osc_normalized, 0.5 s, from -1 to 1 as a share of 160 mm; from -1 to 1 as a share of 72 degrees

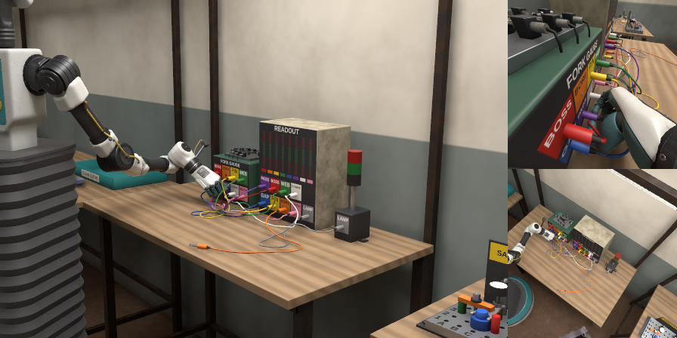R 526 -480 881, 46 -26 -85, -50 -86 -1, 4, tips 16 33 106, 18 62 107, 6 43 70, -10 41 61, -21 40 56. Base. Camera -1399 -1385 1435, 91 37 -21, 37 -93 0

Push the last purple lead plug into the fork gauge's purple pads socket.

[-0.044, 0.019, 0.022, 0.001, 0.004, 0.000, 0.65, 0.004, -0.030, 0.004, -0.004, 0.005, 0.006, 0.000, 0.002, 0.018, 0.001, -0.003, 0.044, -0.002, 0.000, 0.008, -0.001, 0.001, -0.001]
